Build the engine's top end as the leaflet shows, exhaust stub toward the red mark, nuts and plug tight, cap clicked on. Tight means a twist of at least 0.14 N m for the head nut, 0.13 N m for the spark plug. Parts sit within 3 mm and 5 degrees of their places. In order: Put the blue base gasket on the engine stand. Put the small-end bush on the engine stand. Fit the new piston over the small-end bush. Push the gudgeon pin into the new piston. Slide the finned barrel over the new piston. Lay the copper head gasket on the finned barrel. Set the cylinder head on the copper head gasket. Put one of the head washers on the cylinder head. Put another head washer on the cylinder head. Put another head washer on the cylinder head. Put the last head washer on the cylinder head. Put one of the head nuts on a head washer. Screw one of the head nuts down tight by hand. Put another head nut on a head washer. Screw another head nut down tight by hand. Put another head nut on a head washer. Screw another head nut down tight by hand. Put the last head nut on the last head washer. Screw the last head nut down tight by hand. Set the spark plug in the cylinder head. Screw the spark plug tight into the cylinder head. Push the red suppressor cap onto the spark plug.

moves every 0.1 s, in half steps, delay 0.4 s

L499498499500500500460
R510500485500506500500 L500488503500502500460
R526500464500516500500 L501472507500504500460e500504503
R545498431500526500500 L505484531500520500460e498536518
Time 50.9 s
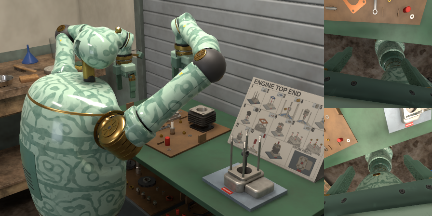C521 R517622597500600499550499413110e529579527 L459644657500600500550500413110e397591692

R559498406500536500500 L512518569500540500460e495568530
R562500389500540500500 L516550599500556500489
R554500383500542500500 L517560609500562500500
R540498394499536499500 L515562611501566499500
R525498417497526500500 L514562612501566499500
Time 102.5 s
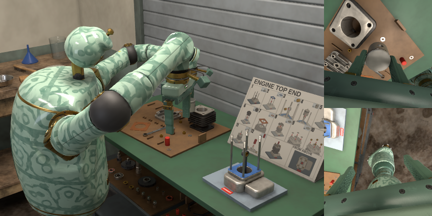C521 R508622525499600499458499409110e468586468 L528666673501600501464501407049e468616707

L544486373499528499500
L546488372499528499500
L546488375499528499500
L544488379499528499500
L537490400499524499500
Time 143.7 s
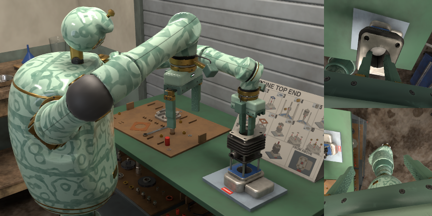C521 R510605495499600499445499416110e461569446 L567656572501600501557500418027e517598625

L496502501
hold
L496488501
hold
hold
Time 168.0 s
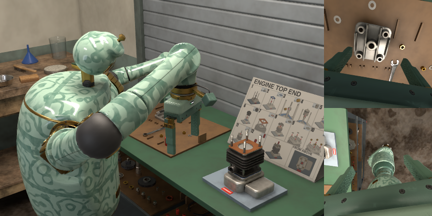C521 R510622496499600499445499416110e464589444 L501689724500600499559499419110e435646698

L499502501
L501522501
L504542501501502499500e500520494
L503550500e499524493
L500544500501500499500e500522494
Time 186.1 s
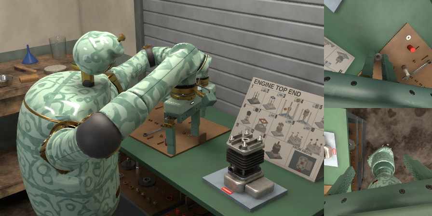C521 R510622495499600499445499416110e464588444 L535662632500600501411500545017e491612684

L537462369497544500500
L537464369497544500500
L536470373499542499500
L528486397499534499500
L519500431499522499500
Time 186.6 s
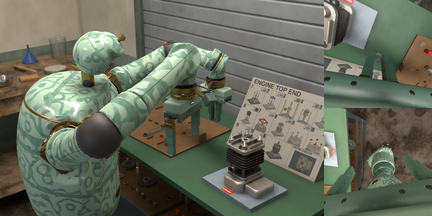C521 R510622495499600499445499416110e464588444 L546652598500600501435500576017e511604657

L509504466499512499500
hold
hold
hold
L500500500
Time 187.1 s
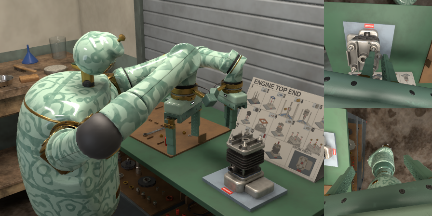C521 R510622495499600499445499416110e464589444 L554648574500600501459499591017e519604635

L501504501
L503506500
L504506501
L503506503
L501508501
L500510500
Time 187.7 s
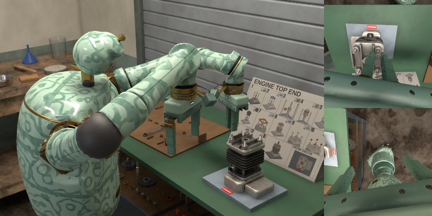C521 R510622495499600499445499416110e464589444 L554649573500600500460500592017e519604635

L499512499
L499510501e499498504
L499510501
L499510501
L499510499
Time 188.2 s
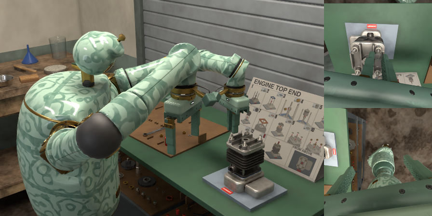C521 R510622495499600499445499416110e464589444 L555651573500600500460500592017e519606635

L500510500
L500510500
L499512501
L499512501
L499510499
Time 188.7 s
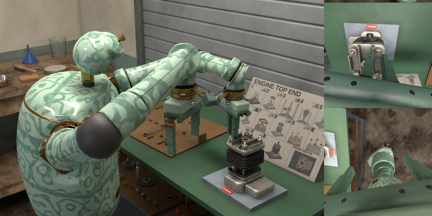C521 R510622495499600499445499416110e464589444 L555654573500600500460500592017e519607635

L499504499
hold
hold
L499500501500500500510
L499500501500500500507
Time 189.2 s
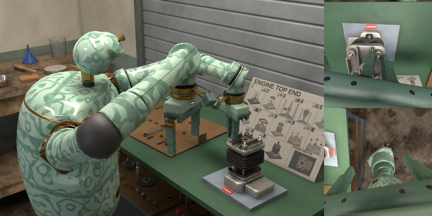C521 R510622495499600499445499416110e464589444 L555657573500600500460500592017e520608636

hold
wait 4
L498478507500496500503
L494460523500488500500
L485466565500466500500
L476490607500442500500
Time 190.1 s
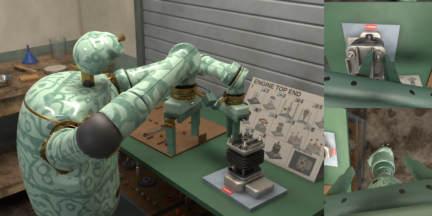C521 R510622495499600499445499416110e464589444 L555657573500600500460500592024e520608636

L474510631500430500500
L473524635501428501500
L471532634501426501500
L470536635501426501500
L471536634501428501500
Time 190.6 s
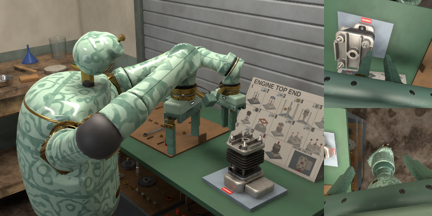C521 R510622495499600499445499416110e464589444 L551652589501600500435501576027e513603653

L471536631501428501500
L471536631501426501500
L471536634501428501500
L471538637501428501500
L470538635501428501500
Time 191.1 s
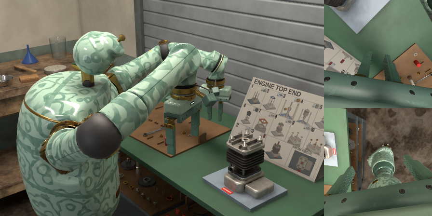C521 R510622496499600499445499416110e464589444 L544661623501600500402501522027e495609680

L471538634500426500500
L471538634500426500500
L473536633501428501500
L474536634503428500500
L473536635503428500500
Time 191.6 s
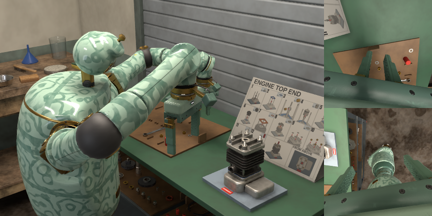C521 R510622495499600499445499416110e464589444 L536670657500600500409500459027e472620696

L470538635501426501500
L471536634501426501500e463524502
L473536635503426500500e473520501
L473536635501428499500e484512501
L471538634501428499500e497502500
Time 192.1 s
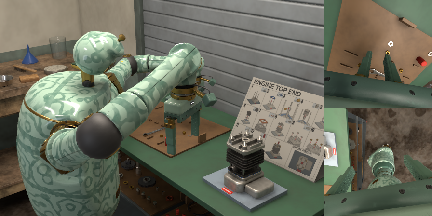C521 R510622495499600499445499416110e464589444 L528680691500600499452500412027e456629700

L470538633503428500500e513496499
L474536626503432500500e530488496
L480538597503448500500
L486538566503464500500
L494524534503482500500
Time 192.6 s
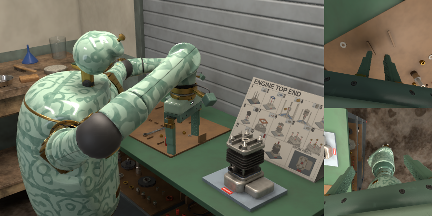C521 R510622496499600499445499416110e464588444 L520690725500600499516499401027e454631700

hold
hold
L499498501
hold
L501502501
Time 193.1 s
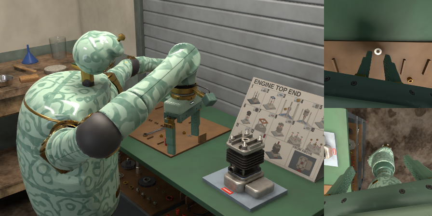C521 R510622496499600499445499416110e464588444 L516698743500600499548500412027e461629699

L503506500
L503508500501500499500
L501508499
L500508500
L500508500
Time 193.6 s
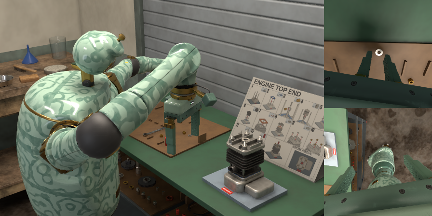C521 R510622496499600499445499416110e464588444 L517698743500600500548500412027e461629699

L500510500
L499510499
L497508500
L500508500
L500508500
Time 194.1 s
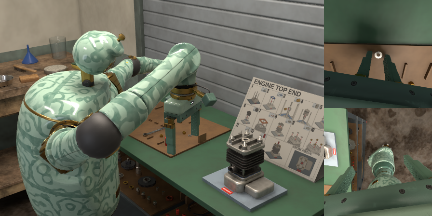C521 R510622495499600499445499416110e464588444 L517701743500600501548500412027e462629699

L500510500
L500500500
hold
hold
hold
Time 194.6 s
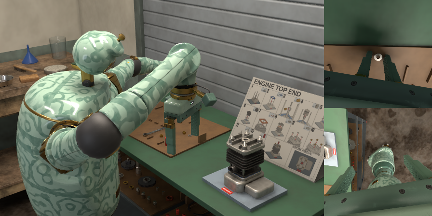C521 R510622495499600499445499416110e464588444 L517703743500600501548500412027e463629699

hold
hold
L499500501500500500486
hold
hold
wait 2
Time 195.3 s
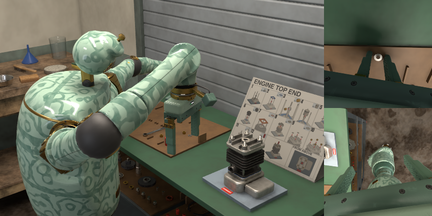C521 R510622495499600499445499416110e464588444 L517703743500600501548500412027e463629699

L500500500500500500496
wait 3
L503480489499502499500
L507460473499508499500
L518452438500518500500
L530456401501528501500
L537458383500534503500
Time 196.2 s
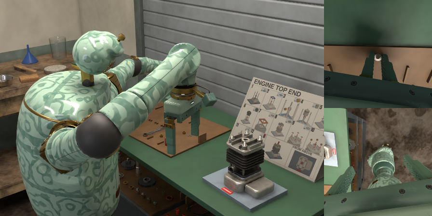C521 R510622496499600499445499416110e464588444 L517702742501600500548500412017e462629699

L539458376499536501500
L539458376499536501500
L540460375497536500500
L541460373496536501500
L541460373499536501500
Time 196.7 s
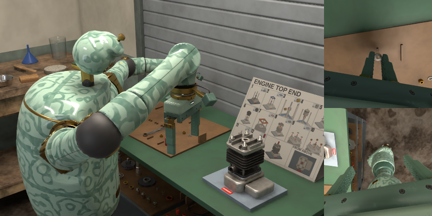C521 R510622495499600499445499416110e464588444 L526690719501600501526501403017e456630700

L539458373499538501500
L539458373499538501500
L540460375499536501500
L540460375499536501500
L539460376499536501500
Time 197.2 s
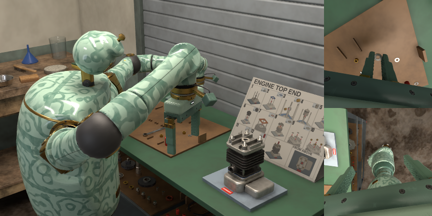C521 R510622495499600499445499416110e464588444 L538679684501600501491501400017e465625698

L540458375500536500500e577458453
Re497498500 L539460376499536499500e577456445
L539458376499536499500
L540460380500534500500
L541458376500534500500
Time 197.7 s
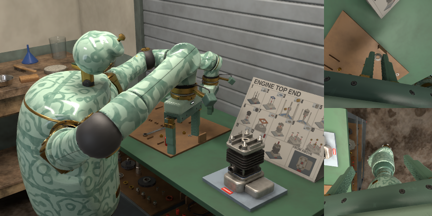C521 R510622496499600499445499416110e464588444 L548669656500600501463501407017e484616689

L540460378497536500500
L539460379499536499500
L539460379499536499500
L540460378499534499500
L541462376499536499500
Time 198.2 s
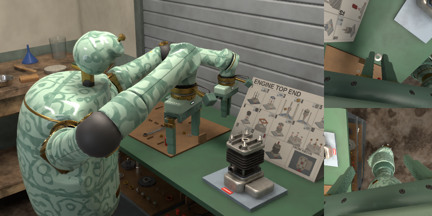C521 R510622495499600499445499416110e464588444 L560658621500600500433500426017e504607670

L541468379499536499500
L541474376499536499500
L541482382500534497500
L533496404500528497500
L522506434500518497500
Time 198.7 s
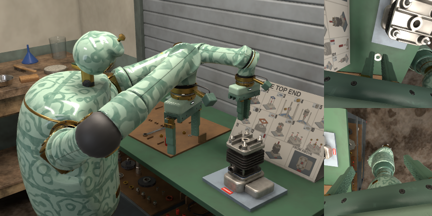C521 R510622495499600499445499416110e464588444 L570649592499600500414499448017e517603640

L513508470500510497500
hold
hold
hold
hold
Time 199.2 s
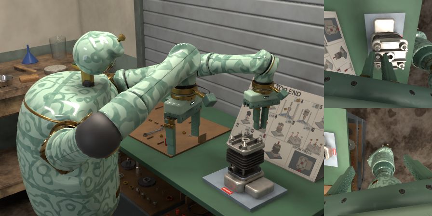C521 R510622495499600499445499416110e464588444 L578648571500600500405500468017e519606611

hold
L499500501
L499504501
L500510500
L500512500
L499510501
L499508501
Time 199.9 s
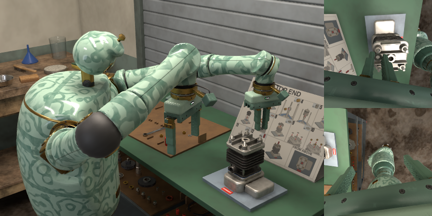C521 R510622495499600499445499416110e464588444 L578648571500600500405500468017e520606612

L499508501
L499510499
L500510500
L499510501
L499510501
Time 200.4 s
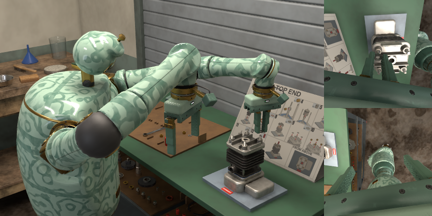C521 R510622495499600499445499416110e464588444 L578651571500600500405500468017e520608613

L497510500
L499510499
L500510500
L499510501
L499510501
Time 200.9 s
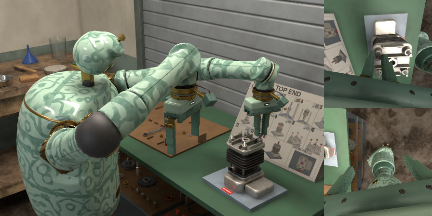C521 R510622495499600499445499416110e464588444 L578654571500600500405500468017e521609614

L499506501
hold
hold
L500500500500500500510
L500500500500500500507
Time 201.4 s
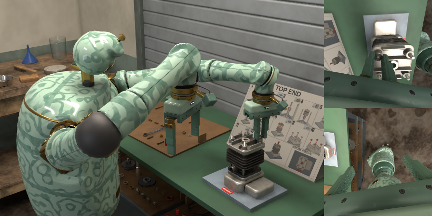C521 R510622495499600499445499416110e464588444 L578657571500600500405500468017e521611615

hold
hold
hold
hold
hold
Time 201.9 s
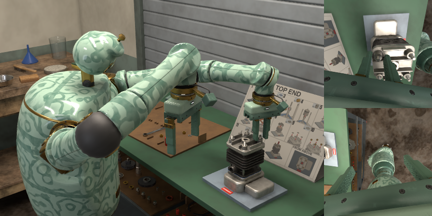C521 R510622495499600499445499416110e464588444 L578657571500600500405500468024e521611615

L494478506500498500503
L490460518500496500500
L474466553500490500500
L455486588500486500500
L445500612499482501500
L440506619499480501500
L440520614500480503500
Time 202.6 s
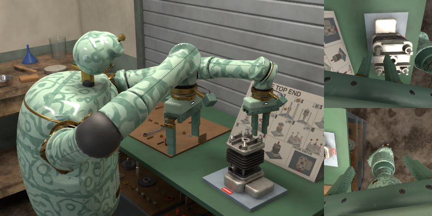C521 R510622495499600500445499416110e464588444 L576652576501600500407501464027e521607622

L442534609500480503500
L443546611500480503500
L445552610500480503500
L443554608500482503500
L445556607501482501500
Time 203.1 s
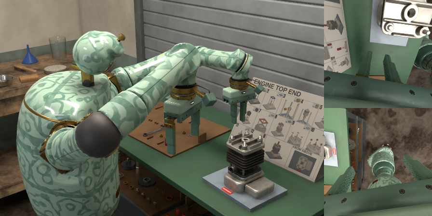C521 R510622495499600500445499416110e464588444 L561656604501600500414501449027e512607658

L446556608501480501500
L446556608501480501500
L443554608500482503500
L445554607500482503500
L446554605501482501500
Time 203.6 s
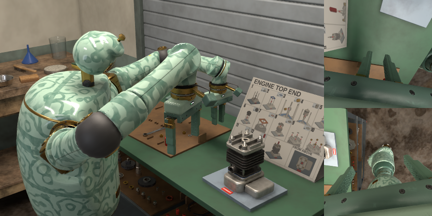C521 R510622495499600500445499416110e464588444 L547669632501600500424501435027e494616682

L448556607501480501500
L448558604500482500500
L452560594500484500500
L464560569500488500500
L480554542503492500500
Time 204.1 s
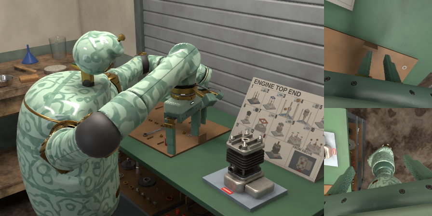C521 R510622495499600499445499416110e464588444 L532684659500600500436500423027e471625697

L491534517
hold
L500500500500500500500
L500498500
hold
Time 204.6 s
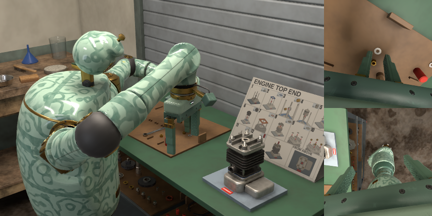C521 R510622495499600499445499416110e464588444 L524698675500600500443500418027e458628700

L501502499500492500500
L503506497500482500500
L503508497500478500500
L503508497500478500500
L501508499
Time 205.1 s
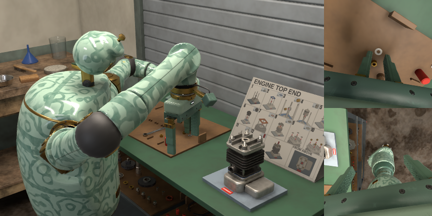C521 R510622495499600499445499416110e464588444 L524698675500600500445500417027e458628700

L500510500500494500500
L500512500
L499512499
L499510499
L500510500
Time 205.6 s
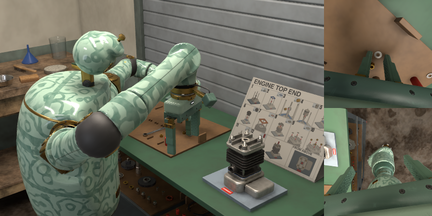C521 R510622495499600499445499416110e464588444 L525701674500600500457500410027e460629699

L500510500
L500500500
hold
hold
hold
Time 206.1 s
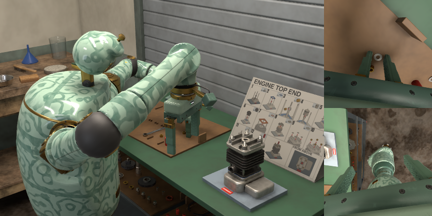C521 R509622495499600499445499416110e464588444 L525703674500600500457500410027e460629699

hold
hold
L499500499499500499486
hold
hold
L499500501
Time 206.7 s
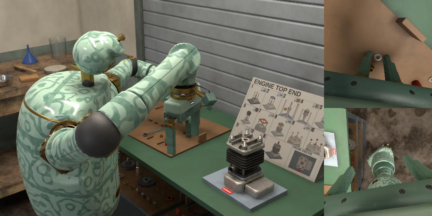C521 R510622495499600499445499416110e464588444 L525703674500600500457500410027e460629699

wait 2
L501476499500502500500
L506450492
L517428469500508500500
L530418445500514503500
L545424423500520503500
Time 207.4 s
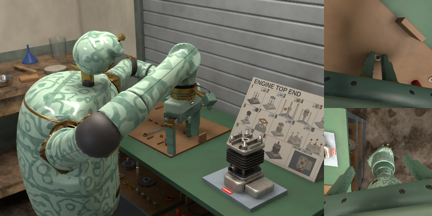C521 R510622495499600499445499416110e464588444 L525702674500600500457500410017e460629699

L552432410500522500500
L554440406500524500500
L555440405500524500500
L557440403500524500500e588464448
L557440403499524499500
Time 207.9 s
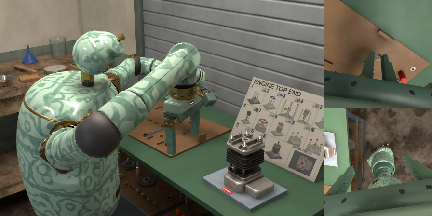C521 R510622495499600499445499416110e464588444 L533684662500600500447500415017e472626696

L554440406499522499500
L555442405499522499500
L557440406499524499500
L555440405500524500500
L554440406500524497500
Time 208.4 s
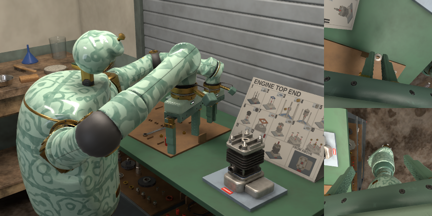C521 R510622495499600499445499416110e464588444 L548669637500600500431500428017e495618682

L551446412500522497500
L544454424499518499500
L532466444499514499500
L517482472
L506492492
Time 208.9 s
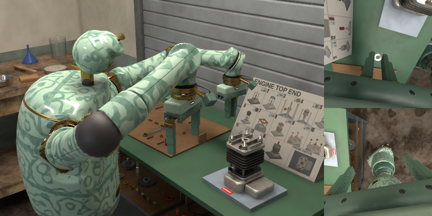C521 R510622495499600499445499416110e464588444 L563654613500600500417500444017e512609659

hold
L499500501
hold
B498493494
B495481483
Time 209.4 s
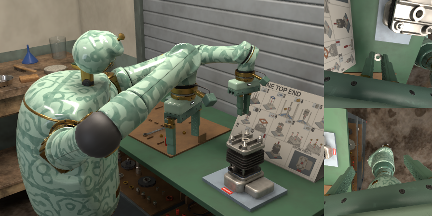C521 R510622495499600499445499416110e464588444 L569648603500600499413500451017e515607650

B492470473
B490462466
B490461465
B491464468
B493473476
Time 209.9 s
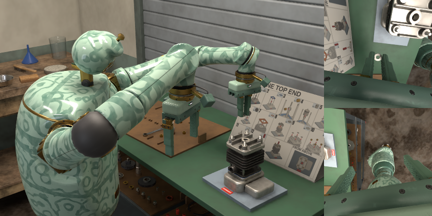C521 R506622489499600499443498418110e456588435 L568648595500600498411499454017e516607639

B496485487
hold
hold
hold
hold
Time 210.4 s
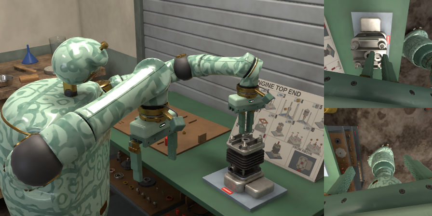C521 R490622462499600500434499424110e437588417 L563648561500600500407500463017e517607615

hold
hold
hold
hold
L500502500
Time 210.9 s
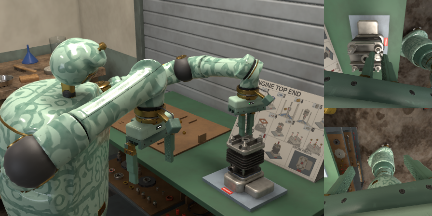C521 R490622462499600500434499425110e437588417 L563648561500600499407500464017e517607615

L499506501
L500508503
L500508503503500500500
L500510500
L499512499
